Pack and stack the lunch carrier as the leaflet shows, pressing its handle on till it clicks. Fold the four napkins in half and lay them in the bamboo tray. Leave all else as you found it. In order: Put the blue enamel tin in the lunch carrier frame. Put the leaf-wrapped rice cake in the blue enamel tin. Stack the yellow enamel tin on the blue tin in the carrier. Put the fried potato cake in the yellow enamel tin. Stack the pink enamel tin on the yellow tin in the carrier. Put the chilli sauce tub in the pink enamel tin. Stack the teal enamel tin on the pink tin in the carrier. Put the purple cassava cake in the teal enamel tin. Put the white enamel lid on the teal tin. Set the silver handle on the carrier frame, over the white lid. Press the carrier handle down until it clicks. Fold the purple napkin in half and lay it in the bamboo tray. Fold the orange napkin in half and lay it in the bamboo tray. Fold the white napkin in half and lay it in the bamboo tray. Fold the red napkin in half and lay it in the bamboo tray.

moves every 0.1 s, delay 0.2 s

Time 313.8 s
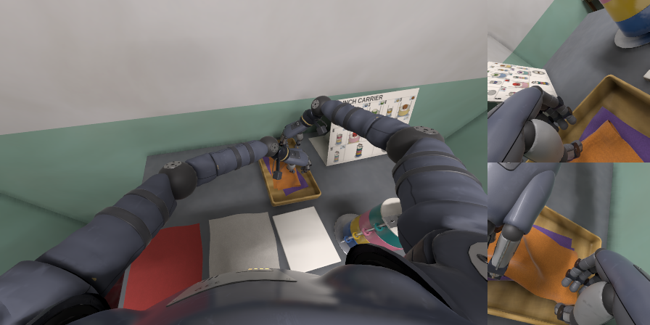C554 R560646379520598499402520502024t515527625i521566625m504567625r488567621l472569609e601572313 L561646345525596512403525501024t515473624i521434626m504434625r487433622l473431609e462589300 E491554

R482480496t500496500i500504500m500504500 L486479497t500504500i500497500m500497500r500497500
R482484496t500495500i500505500m500505500r500504500l500504500 L484483497t500505500i500496500m500495500r500495500l500495500e477488507
R484487497m500503500 L484487497m500497500r500497500
R490494498r500502500 L490493498500500500500
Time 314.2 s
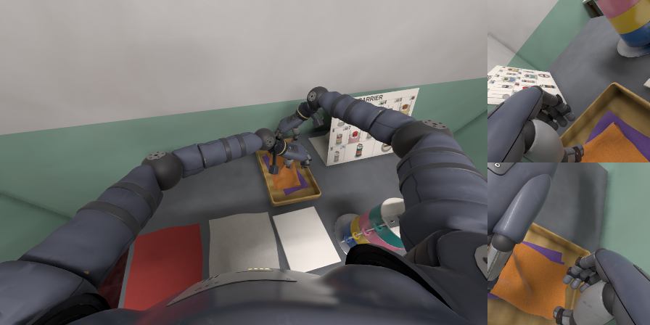C554 R552636378520598499402520502035t515522624i521572625m504572625r488572621l472575609e602568313 L556636344525596512403525501035t515478624i521428626m504428625r487428622l473426609e453584304 E491554

R496498499l500501500
hold
hold
R499500501502499500500 L497499499
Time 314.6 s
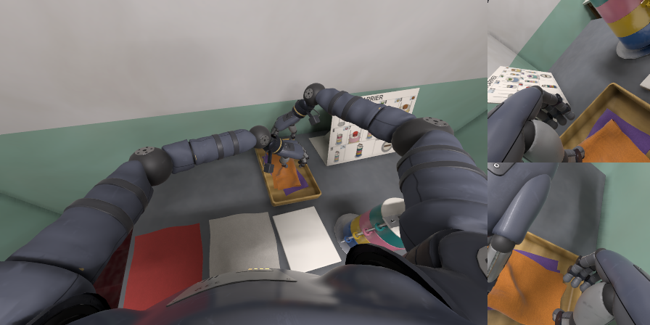C554 R549634377520598499402520502040t515519624i521575625m504574625r488575622l472577609e602567314 L553634343525596512403525501039t515481624i521426626m504426625r487425622l473423609e448581305 E491554

R498500501503498500500 L493499497499500501500t500501500i500499500m500499500r500499500l500499500
R496500502503498500500 L487498495499499501500
R496501502504498499500 L482496492499499502500t500502500i500498500m500498500r500498500l500498500
R495501502504498499500 L475495488498499503500
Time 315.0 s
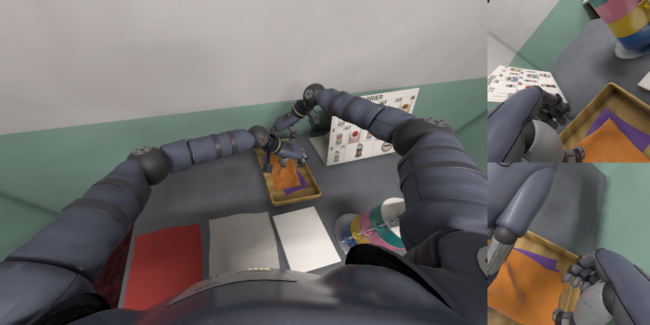C554 R548634377520598502402520501040t515519624i521575625m504574625r488575622l472577609e602567314 L551634342524596511403524501040t515481624i521426626m504425625r487425622l473423609e446581305 E491554

R496501502504498500500 L469495485497498503500t501503500i500497500m500497500r500497500l500498500
R496501501504497500500 L466494484497498503500m500498500r500498500e465487499
R496501501505497499500e501497500 L464493483496498504500t500503500i500497500m500497500r500497500l500497500e466485498
R496502501505497499500e501496500 L464493483496498504500l500498500e466487495
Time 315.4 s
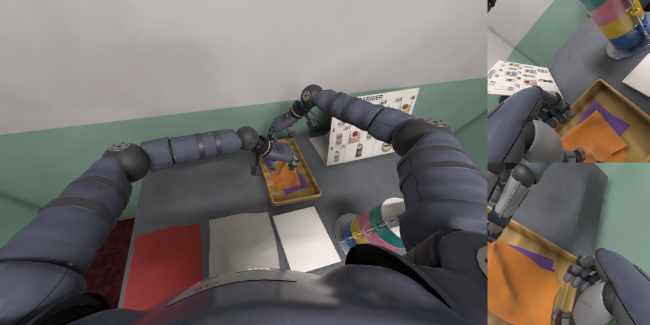C554 R546634379520597509402521499040t515519624i521575625m504574625r488575622l472577609e602567314 L539631337520598509402520498045t515483624i521423626m504423626r487422622l473421609e435578305 E491554

R497502501505497500500 L464493483496498504500t500502500i500498500m500498500r500498500l500497500e467489493
R496504501506497500500 L466494484497499504500t500502500e470490492
R495506501508496499500 L468494485497499503500t500502500i500498500m500498500r500498500e472490491
R495508500509494499500 L473495488497499503500m500499500
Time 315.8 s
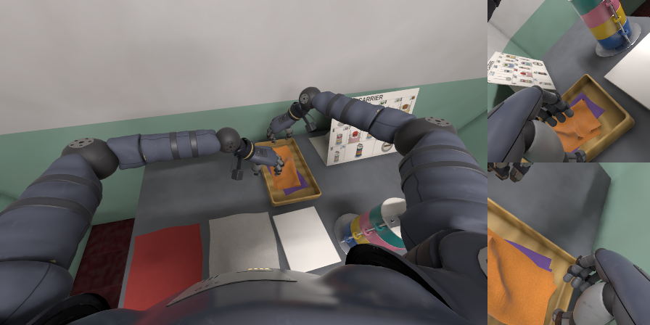C554 R545635380521596517402522496040t515519624i521575625m504574625r488575622l472577609e603566313 L523628329514599505401515494050t515486624i521421626m504420626r487420622l472417609e420572303 E491554

R496508500510493499500 L479496490497499503500r500499500
R496509500510494499500 L486497493
R496510500510494500500 L492498496
R496509500511494500500
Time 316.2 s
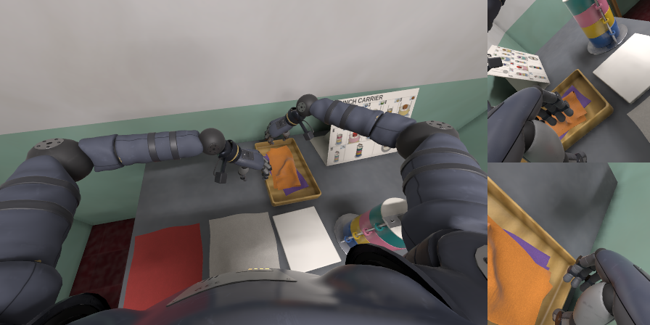C554 R543639381520593532403524491040t515519624i521575625m504574625r488575622l472577609e604568312 L512627324510599501401510492053t515487624i521419626m504419626r487418622l472417609e410569300 E491554

R496509500511493499500
R495509500510493499500 L500500500
R496510500510494499500
R497512500508495500500 L500500500500499500500
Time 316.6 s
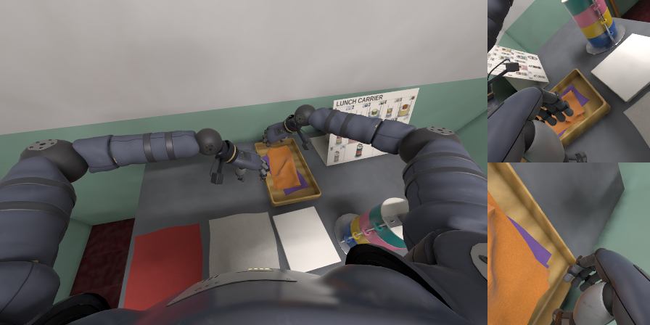C554 R541643381517586548405527485040t515519624i521575625m504574625r488575622l472577609e606570310 L511626324510599501401510492053t515487624i521419626m504419626r487418622l472417609e407568299 E491554

R498514500506497500500
R498515501
R499516501501499500500
R500513501
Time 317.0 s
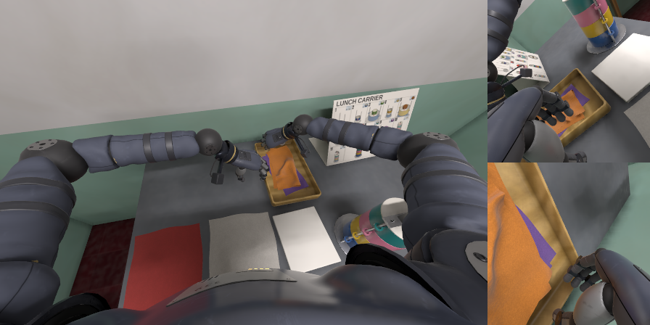C554 R539648382514580558406529483040t515519624i521575625m504574625r488575622l472577609e607573309 L511626324510599501401510491053t515487624i521419626m504419626r487418622l472417609e407568299 E491554

R499510500
hold
R500501500
hold
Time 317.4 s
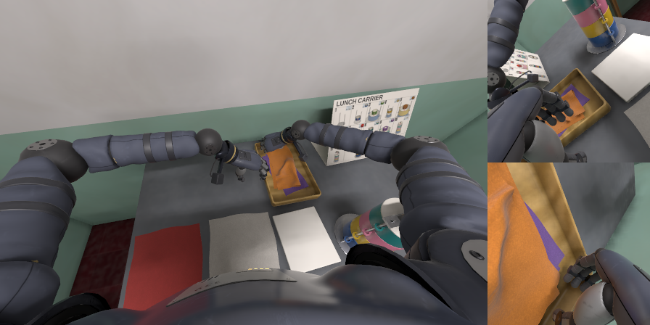C554 R539653382514580558406529482040t515519624i521575625m504574625r488575622l472577609e605576309 L511626324510599501401510491053t515487624i521419626m504419626r487418622l472417609e407568299 E491554

hold
R500503501
R500506501
R500508500
R500507500
R500505500
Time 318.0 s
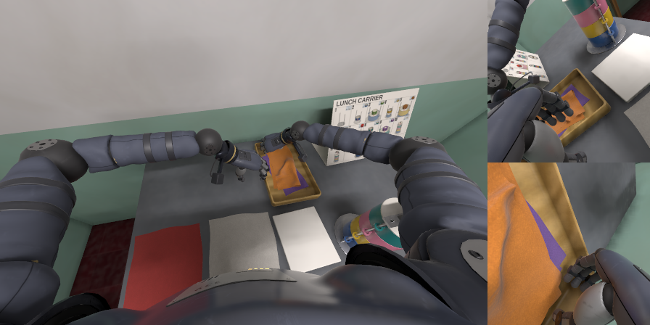C554 R539654383514580558406529482040t515519624i521575625m504574625r488575622l472577609e604577309 L511626324510599501401510491053t515487624i521419626m504419626r487418622l472417609e407568299 E491554

R500503501
R502501501
R503501502
R505501503
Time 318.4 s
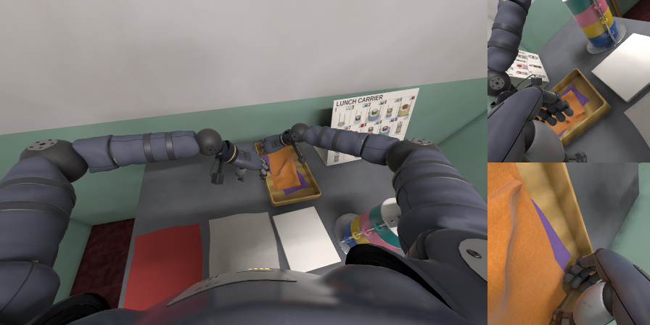C554 R539657383514580558406529482040t515519624i521574625m504574625r488575622l472577609e604578309 L511626324510599501401510491053t515487624i521419626m504419626r487418622l472417609e407568299 E491554

R505500503
R506500503
R506500503
R506500503i501500501
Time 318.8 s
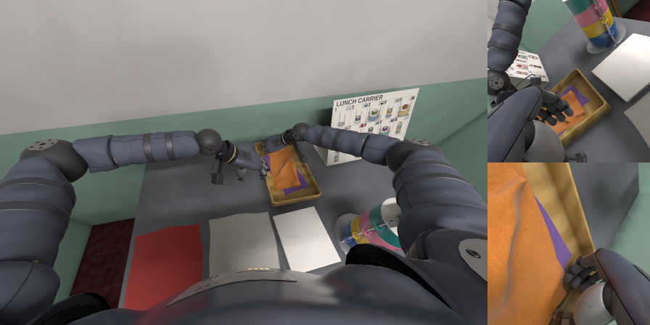C554 R541657384514580559406529482040t515519624i521574625m504574625r488575622l472577609e604578309 L511626324510599501401510491053t515487624i521419626m504419626r487418622l472417609e407568299 E491554

R506499503
R506499502e501496501
R505499502
R503496502
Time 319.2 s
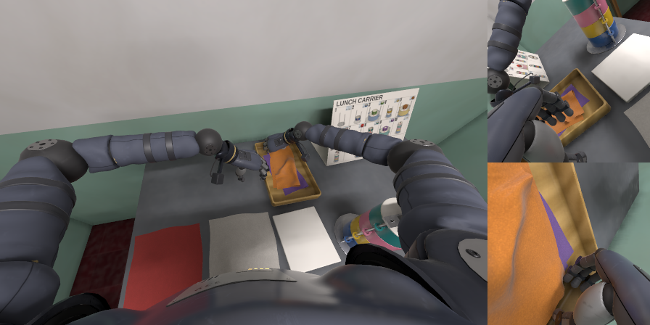C554 R543657385514580558406529482040t515519624i521575626m504574625r488575622l472577609e605578308 L511626324510599501401510491053t515487624i521419626m504419626r487418622l472417609e407568299 E491554

R501493500
R499487497i499500499
R498483495
R496481492
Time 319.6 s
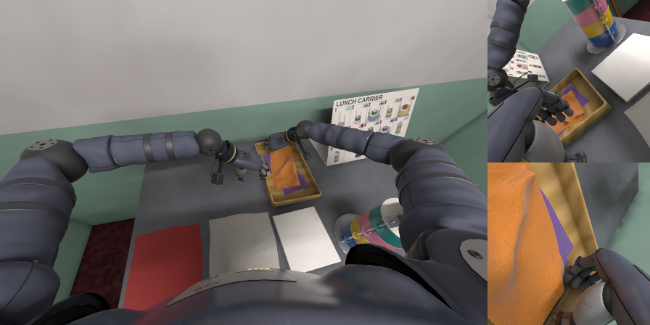C554 R545655386514580559406529482040t515519624i522575626m504574625r488575622l472577609e605576308 L511627324510599501401510491053t515487624i521419626m504419626r487418622l472417609e407569299 E491554

R495482491
R496489494
hold
hold
